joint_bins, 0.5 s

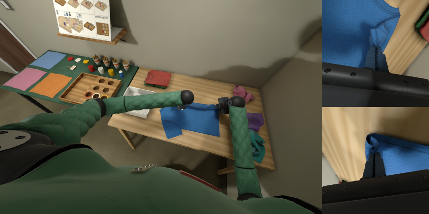R joints 4 17 -6 107 26 -82 -97, 716 -268 826, 41 23 -89, -85 -26 -46, 2. L joints 40 26 -73 109 19 -98 -3, 664 15 861, 41 19 -89, 86 24 45, 3. Torso joints 856. Base. Camera 131 15 1602, 53 13 -84, 23 -97 0

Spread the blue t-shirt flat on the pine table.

124 133 126 128 134 140 114 13 120 127 127 129 110 127 148 2 128 128 128 128
